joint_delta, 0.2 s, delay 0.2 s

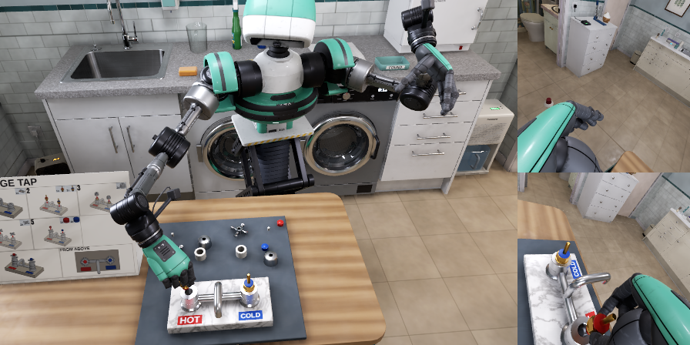R joints 68 41 -22 45 69 -84 -43, 623 -432 147, -6 8 -99, 86 52 -1, 11, tips 15 28 124, 15 62 125, 6 45 62, -10 43 55, -22 42 51. L joints 84 41 -26 107 57 -107 102, 526 191 480, 43 -65 -63, -72 -67 19, 96, tips 15 12 123, 21 -106 124, 4 -106 125, -13 -107 122, -28 -104 102. Torso joints 289. Base. Camera 1210 -414 923, -75 22 -63, 28 96 -1

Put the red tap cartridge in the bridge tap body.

R502499498495495505496489t502522493i503479492m500500500r500500500l500500500 L500500501500501500500500 B500500500
